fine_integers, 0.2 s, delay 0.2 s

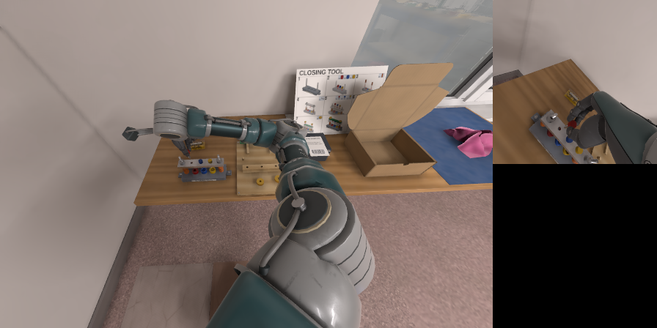R 505 -284 149, -1 0 -100, 81 -59 -1, 7, tips 16 35 124, 24 57 125, 6 58 125, -10 42 56, -22 41 51. Base. Head -54 50. Camera 87 -87 569, 39 -50 -77, -80 -59 -2
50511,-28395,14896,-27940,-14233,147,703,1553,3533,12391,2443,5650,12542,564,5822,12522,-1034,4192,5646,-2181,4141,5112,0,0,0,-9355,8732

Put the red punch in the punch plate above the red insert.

50690,-28117,14245,-27897,-14351,145,0,1643,4743,12010,2288,5034,12330,618,5262,12249,-1056,4209,5643,-2141,4140,5103,110,-118,-39,-9346,8731
